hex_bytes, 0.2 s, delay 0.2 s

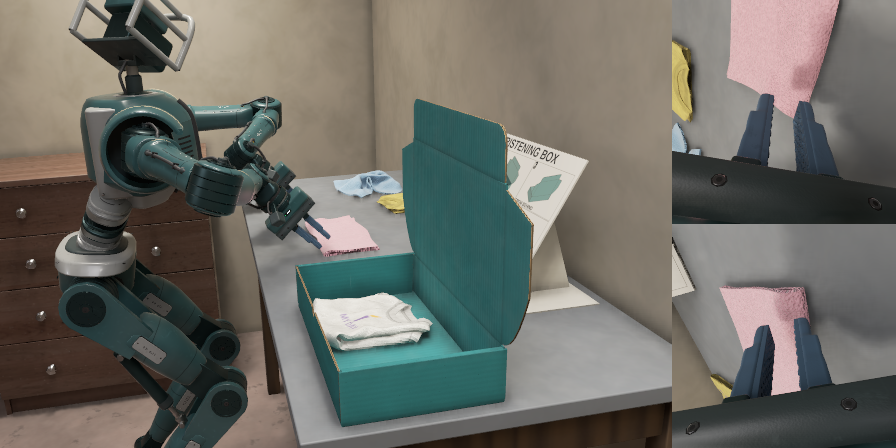R -55 462 1405, 68 71 16, -70 70 -16, 18. L -109 444 1601, 66 73 15, -71 68 -16, 18. Base. Camera 497, -1 29 96, 100 4 0

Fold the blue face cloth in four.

7B077B77874A7F480D78974D71E79273A7B56D2785800800800
